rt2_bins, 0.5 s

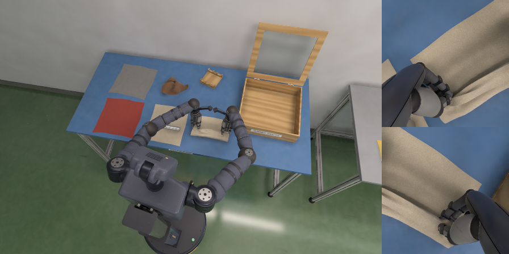R 587 -195 895, -65 4 -76, 76 8 -64, 0, tips 15 42 123, 21 55 126, 4 55 125, -13 50 122, -28 52 109. L 573 -27 896, -62 -17 -76, -76 -9 64, 0, tips 16 -47 121, 20 -54 126, 4 -56 125, -12 -48 122, -28 -50 109. Base. Camera -147 -277 2341, 43 18 -88, 33 -94 -4

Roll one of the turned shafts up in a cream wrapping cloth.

0 138 129 119 127 144 128 255 128 128 128 128 128 128 128 128 128 128 128 128 128 128 128 138 128 119 126 144 128 255 128 128 128 128 128 128 128 128 128 128 128 128 128 128 128 128 128 128
